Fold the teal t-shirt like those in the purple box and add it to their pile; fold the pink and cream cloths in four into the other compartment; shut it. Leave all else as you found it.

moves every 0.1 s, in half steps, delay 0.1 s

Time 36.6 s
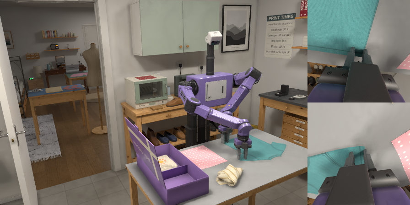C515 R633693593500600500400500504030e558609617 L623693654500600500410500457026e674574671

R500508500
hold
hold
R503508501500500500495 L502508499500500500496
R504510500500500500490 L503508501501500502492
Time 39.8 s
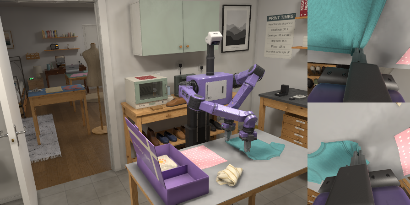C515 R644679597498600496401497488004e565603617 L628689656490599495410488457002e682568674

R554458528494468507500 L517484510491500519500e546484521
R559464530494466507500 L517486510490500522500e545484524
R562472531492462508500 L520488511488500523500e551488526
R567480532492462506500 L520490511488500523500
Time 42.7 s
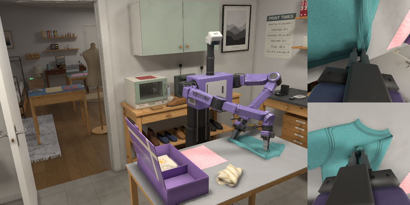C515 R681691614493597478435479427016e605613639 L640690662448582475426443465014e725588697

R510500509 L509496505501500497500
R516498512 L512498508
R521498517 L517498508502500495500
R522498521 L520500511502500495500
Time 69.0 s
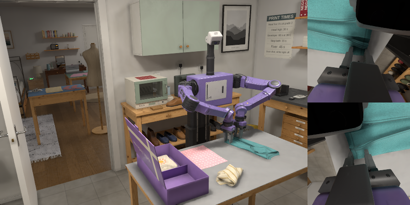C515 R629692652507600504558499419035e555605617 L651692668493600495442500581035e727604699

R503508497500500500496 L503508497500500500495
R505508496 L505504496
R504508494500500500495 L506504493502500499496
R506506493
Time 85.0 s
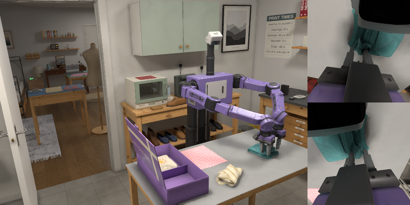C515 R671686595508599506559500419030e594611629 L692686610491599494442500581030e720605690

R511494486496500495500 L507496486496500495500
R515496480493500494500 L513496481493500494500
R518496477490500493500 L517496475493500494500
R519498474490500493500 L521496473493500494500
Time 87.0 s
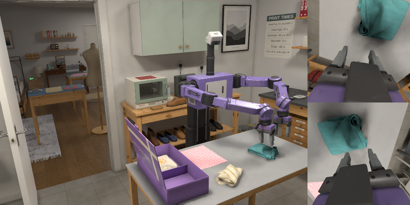C515 R671670596511599497558491419060e586600623 L704665616498599489442508581073e729593702

R485498555501500508503 L517476587509500500506
R485498559502500510500e494490496 L518480595509500500500
R485498564502500510504e492488497 L519482601510500498506
R484498568504500509500e494490496 L518484610510500498500
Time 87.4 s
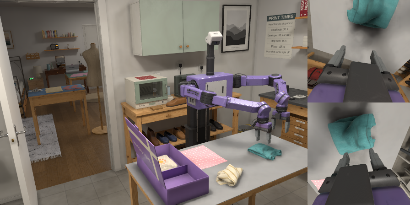C515 R668670606506600498559495419067e584598623 L708661632499600494442504581085e735592714

R484498573503500507504e494490496 L519486616510500498505
R484500577503500507500 L519490623509500500500
R486500576501500508500 L519494621508500499500
R490500557 L514498590
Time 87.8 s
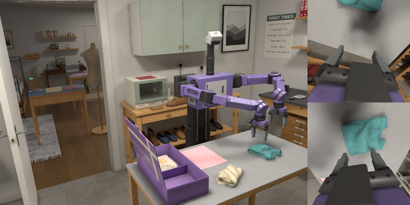C515 R666670617502600499559498419071e583596622 L711659648500600497442502581090e739591730

R494500536 L508500553
L503500521
R499500503 L500500504503500501500
hold
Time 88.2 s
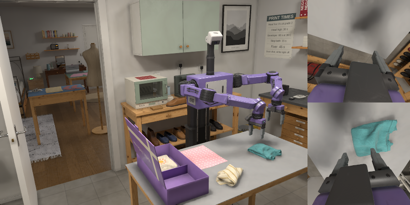C515 R666670623500600499559499419071e584595623 L713659657500600499442501581090e739591736

hold
R500518504500502500494
R500538509500502500488
R498554510 L500500500
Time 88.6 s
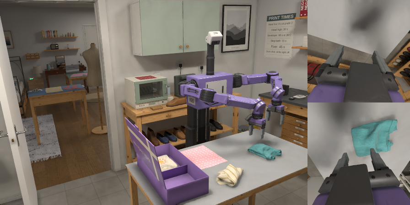C515 R666672623500600499558499419059e584596623 L713659657500600500442500581090e739591735

R498558510500502500494e503534503
R498556510
R500550509500502500494
R500544509500502500500
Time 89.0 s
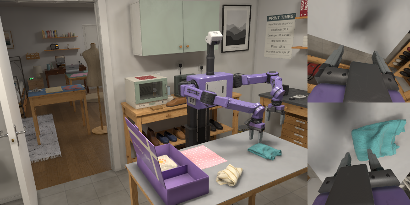C515 R666681624500600500557500418047e585601623 L713659657500600500442500581090e739591735

R500540504
R499538503
R500534500
R500530500
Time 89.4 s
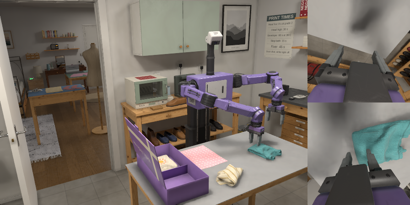C515 R666686625500600500557500418047e586604624 L713659657500600500442500581090e739591735

R500528500
R498524501
R498522501e503518503
R500518500e503518503
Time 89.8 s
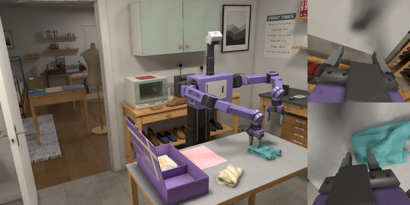C515 R666690625500600500557500418047e587606625 L713659657500600500442500581090e739591735

R500516500
R499514498
R500512496501500502496
R502512495
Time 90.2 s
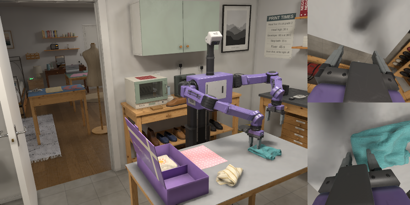C515 R666691625501600499557499418043e587607625 L712659657500600500442500581090e739592735

R504512494503500501495
R502512495
R502512495503500501495
R502512495
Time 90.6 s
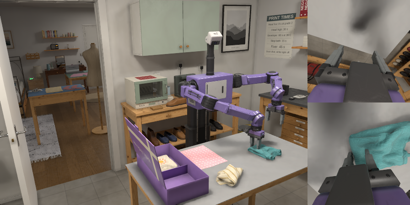C515 R667691624501600499557498418033e587607625 L712659657500600500442500581090e739592736

R502512495502500504495
R504512494
R502512495501500502495
R502512495
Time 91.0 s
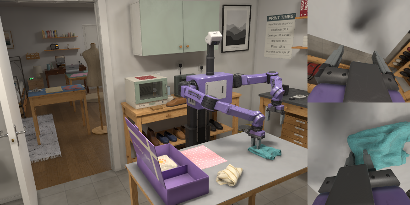C515 R667691623501600499557499418025e588607626 L712659657500600500442500581090e739592736

R502512495503500501495
R503512492
R505512491501500502490
R503512492501500502490
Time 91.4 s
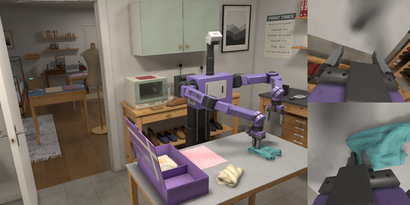C515 R668691622501600499557499418013e589608626 L712659657500600500442500581090e739592736

R502512495501500502494
R500512496501500502494
R498512496501500502495
hold
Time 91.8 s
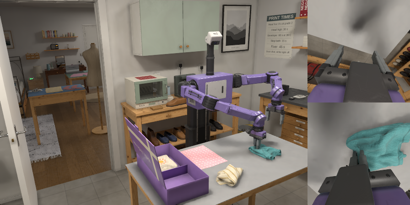C515 R668691622500600499557499418007e589608626 L712659657500600500442500581090e739592736

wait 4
R501502493
R504492489
R508480488
R510470487
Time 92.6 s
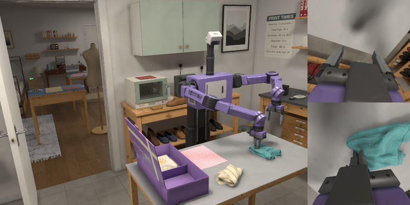C515 R668691621500600500557500418007e590607626 L713659657500600500442500581090e739592736

R509460490e499486498
R507456490
R503454492
R503452492
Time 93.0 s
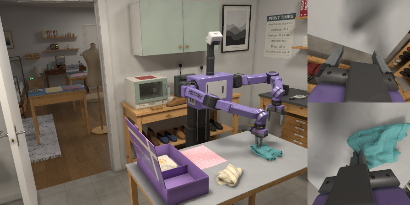C515 R670685619500600500557500418007e590604626 L713659657500600500442500581090e739592736

R504450494
R503448497
R500444496
R498442496e493470494
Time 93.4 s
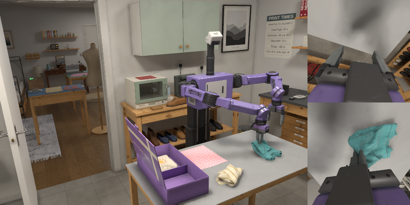C515 R670677618500600500557500418007e589600625 L713659657500600500442500581090e739592735

R498438496e491472495
R499436498e489472496
R498434496
R497432497
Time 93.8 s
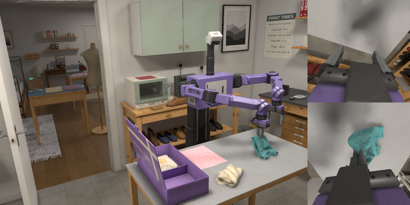C515 R670667618500600500557500418007e588595624 L713659657500600500442500581090e739592736

R497428497
R497426497
R496424495e491466500
R494422496
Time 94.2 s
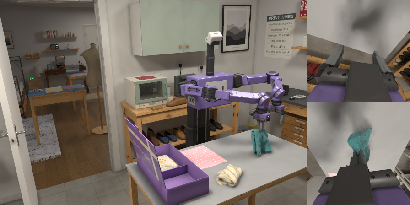C515 R670656617500600500557500418007e586588624 L713659657500600500442500581090e739592736

R494420496
R494420496
R495442498
R496466500
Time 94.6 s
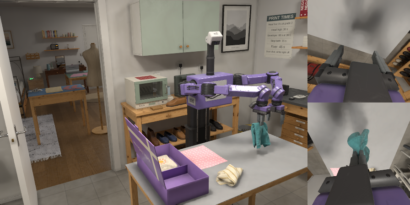C515 R669642617500600499557500418007e585582625 L713659657500600500442500581090e739591736

hold
R500496500
hold
hold
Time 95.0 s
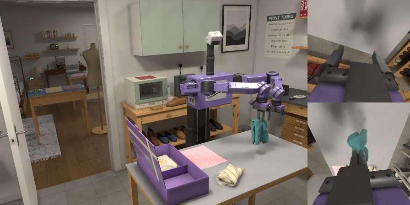C515 R668641617500600500557500418007e585581625 L713659657500600500442500581090e739592736

hold
hold
hold
hold
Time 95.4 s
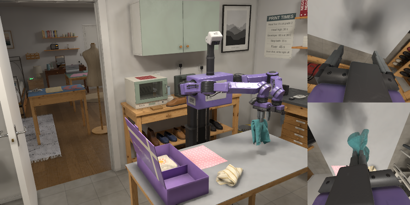C515 R668641617500600500557500418007e585581625 L713659657500600500442500581090e739591736

hold
hold
hold
hold
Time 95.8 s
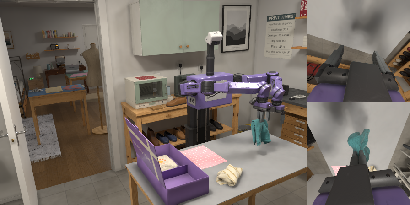C515 R668641617500600500557500418007e585581625 L713659657500600500442500581090e739592736

hold
hold
hold
hold
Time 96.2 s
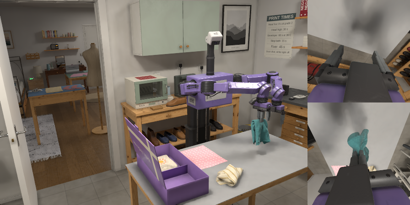C515 R668641617500600500557500418007e585581625 L713659657500600500442500581090e739592736

hold
hold
hold
hold
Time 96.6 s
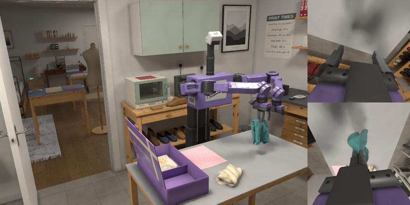C515 R668641617500600500557500418007e585581625 L713659657500600500442500581090e739592736

hold
hold
R489486496500510500500 L498496501498502501500
R482474493500520500500 L498494501
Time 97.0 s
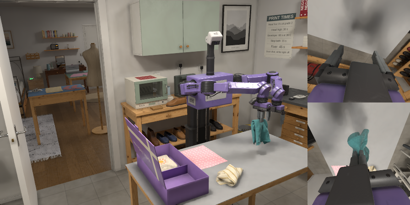C515 R668641617500600500557500418007e585581625 L713659657500600500442500581090e739592736

R473462488500528500500 L496492502497502503500
R466460489500530500500e466474493 L495490502
R463462486500532500500 L493490503497502503500
R459466486500532500500 L492490501497502503500
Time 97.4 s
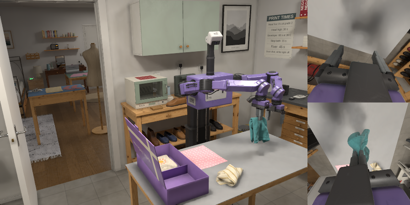C515 R664635615500600500543500409006e580577624 L712658657498600498443500582090e739591737

R455468483500538500500 L492490501497502503500
R448472482500544500500 L493490499498502505500
R443472479500548500500 L491490500
R435474476500550500500e438472494 L491492500497502503500
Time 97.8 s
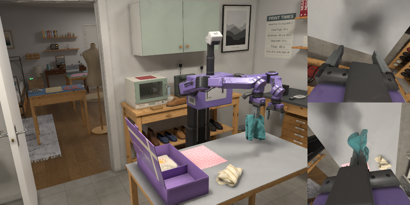C515 R656630612500600499521499402006e572572623 L711656657496600497444500583090e739591738

R430474476500550500500e434476494 L489492500497500503500
R425476474500552500500 L489492500497500503500
R420476472502552499500 L488492499497502503500
R415478472503552501500 L488492499497502503500
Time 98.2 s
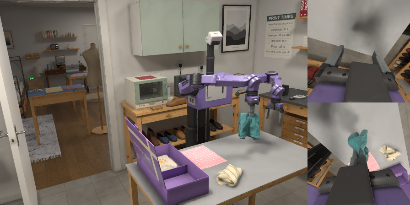C515 R645626608501600499494499400006e561568623 L709655657494600496444500583090e739591739

R413480471501550502500 L487492499497502503500
R410482470501550502500e423482508 L487492499498502505500
R410482470500550500500e421488509 L486494498496502506500
R411484467500550500500e422492511 L483494497494502507500
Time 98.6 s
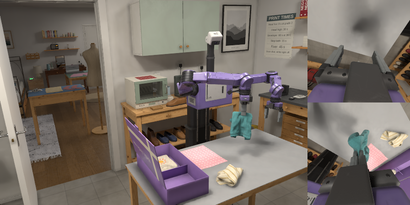C515 R632623605500600500470500405006e549564624 L708654657492600495445500584090e739591739

R411488467500550500500e425492514 L481494496495502509500
R413490466501552502500e430494516 L478494495495502509500
R415492466501552502500e433498517 L474494492495502509500
R415492466501552502500 L470494491495502509500
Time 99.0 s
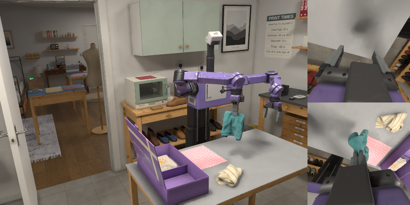C515 R618621600500600499445500417006e537563627 L704653656487599492446500584090e739591739

R414494464500550500500 L466494489495504509500
R413496462500550500500 L464494488495504509500
R410496461500550500500 L459494486495504509500
R410494461500552500500e442510522 L456494485495502509500
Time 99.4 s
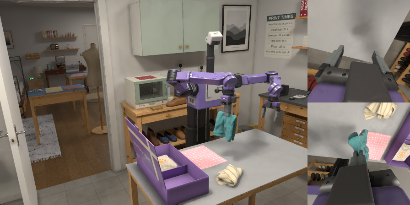C515 R603620593500600500422500438006e527564631 L698652654482598490448499585090e739591738

R410494461500552500500e444514521 L453494484495502509500
R410496461500552500500e445516520 L452494480495502509500e498504477
R410496459501550502500e451514522 L447494480495502509500
R410496459501550502500e454516520 L445494479495502509500
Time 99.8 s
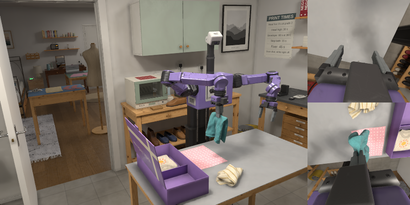C515 R590620588501600500409500459006e518566634 L692651652478597488449499586090e739591734

R410496459501550502500 L442494478495502509500
R410496459500550500500 L438492475494504507500
R410498459500552500500 L436494474494504507500
R411498458500552500500 L433494473495502509500
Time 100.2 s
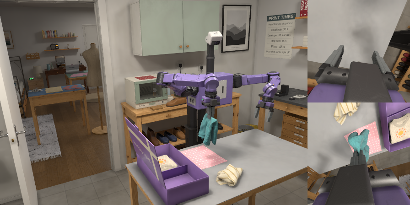C515 R574619581501600500401501489005e512568638 L681650648473595485450499587090e738591728

R411500458500552500500 L431494472495502509500
R413500458499550503500 L427494469495502509500
R413500458499550503500e479516512 L424494468493502510500e487500447
R413500458501550502500e482516508 L424494466493502510500e484502444
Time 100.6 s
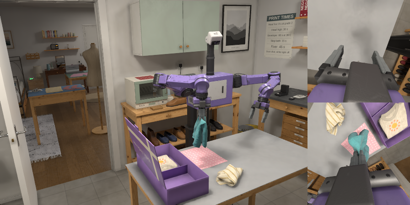C515 R562619576500600500401500513005e508570640 L671649644469594484451499587090e737589720

R412500454500552500500e484516507 L421496465493502510500e482504440
R409500453500552500500e489512505 L418494464495504509503e479502437
R408500451498550501500 L414494464495504509500
R409502453498550501500 L412494465495504509500
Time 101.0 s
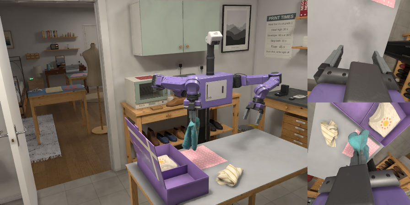C515 R548619569500600500408500540005e505573641 L659649639465592482453499588093e733590710

R412502454500550500500 L410494461493502510500
R416502454500552500500 L409496462493502510500e463504431
R420502457500552500500 L407496458493502510500e458506429
R427502458499552503500 L405496459495502509500e453506429
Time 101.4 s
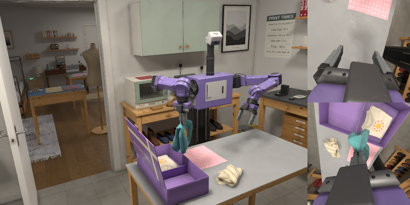C515 R532620561501600500425501567005e506572640 L643648632459589480454499589093e727590699

R434504464499550503500 L403496458495502509500e449504431
R442502467498548501500 L400496457495502509500e442506429
R451504474500540500500 L397494456493502510500e440506433
R459504477500530500500 L396494454493504510500e433508433
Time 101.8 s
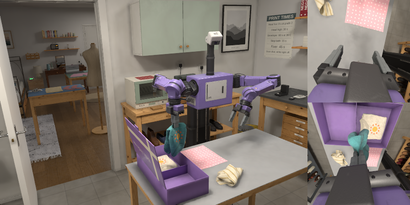C515 R522620556500600500445500584005e509572638 L627647626455587478455499589093e718590688

R465508480500522500500 L395494455493502510500e430508437
R470508481498518501500 L394496453495502509500e428512440
R473510484498518501500 L391496452495502509500e422514443
R479510487500516500500 L396498454495502509500e417516445
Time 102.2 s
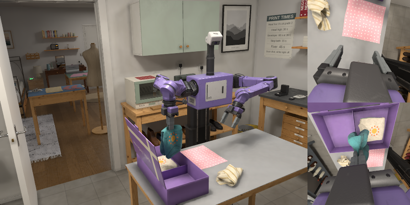C515 R517621553500600500454500589005e511572636 L612647620451584477456499590093e706592678

R486508493500512500500 L424496466494502507500
R494504496 L456498480
hold
hold
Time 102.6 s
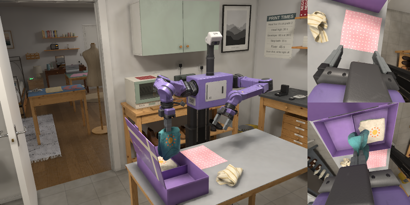C515 R515623551500600500460500592005e512573636 L600646615448582476457500590093e698593674

hold
hold
hold
hold
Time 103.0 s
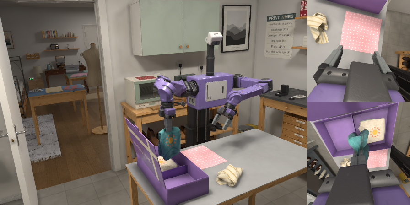C515 R515623552500600500460500592005e512573636 L600646615448582475457500590093e698593674

hold
hold
hold
hold
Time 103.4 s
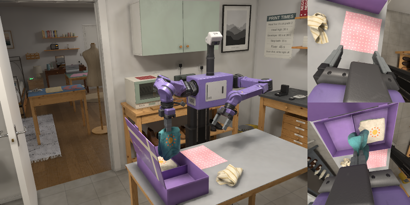C515 R515623551500600500460500592005e512573636 L600646615448582475457500590093e698593674

hold
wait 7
R511500480492500497500
R522502462483500492500
R528506446478500490500
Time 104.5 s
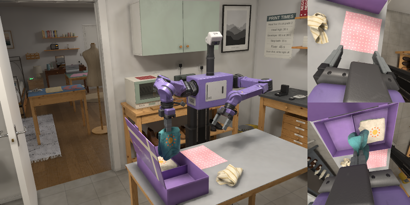C515 R516623549501600497460504592005e512573635 L600646615448582475457500590093e698593674

R531510442475498487500
R528514446475498487500
R526516449473498488500
R523518457472498486500
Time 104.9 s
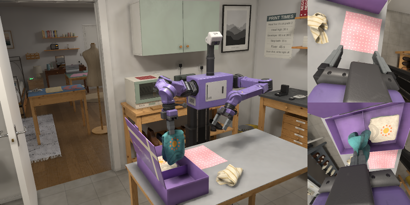C515 R520625541507599485460516590005e513575633 L600646615448582475457500590093e698593674

R518520466473498488500
R515526474477500488500
R511534480483500492500
R509544485486500493500e477524508
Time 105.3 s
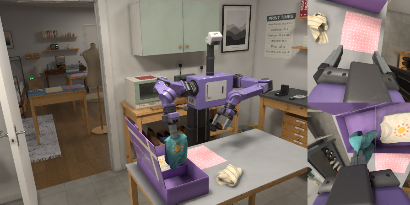C515 R523629535513595471461532586005e510577635 L600646615448582475457500590093e698593674

R508554488489498494500e480528504
R505558491489498494500
R503562492489498496500
R504560494489498496500
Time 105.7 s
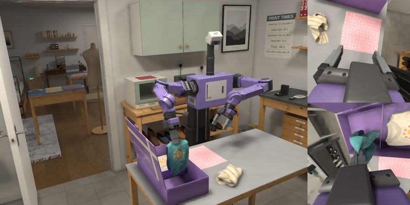C515 R524637534516593466461537584005e507581636 L600646615448582475457500590093e698593674

R503556497489498496500
R499550503
R496542511494500496500
R488538523495500498500
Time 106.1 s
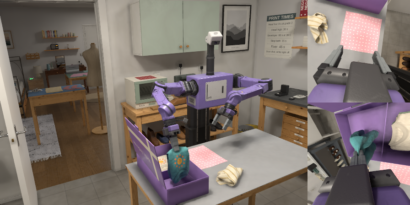C515 R524646533518591462461542582005e505584637 L600646615448582475457500590093e698593674

R481534537495500498500
R475532548497500497500
R473530558497500497500
R471530563497500497500
